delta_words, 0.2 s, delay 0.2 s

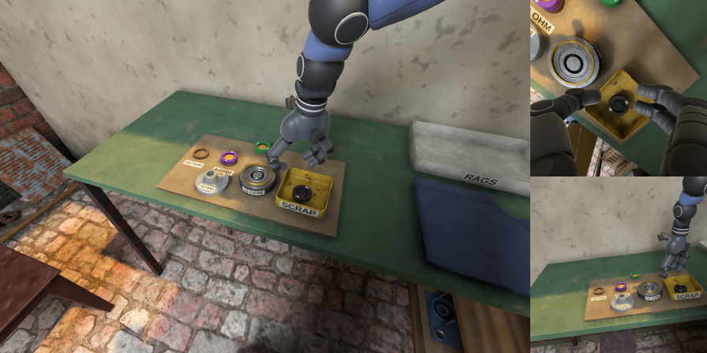R 80 400 446, -5 99 14, 94 0 35, 52, tips 0 -38 162, 15 37 164, -15 36 164. Camera 493, 0 71 71, 100 0 0

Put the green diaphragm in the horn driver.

R left 45 up 6 away 84 tipaway 6 cw 7 tipleft 3 open 1t500500500i500500500m500500500
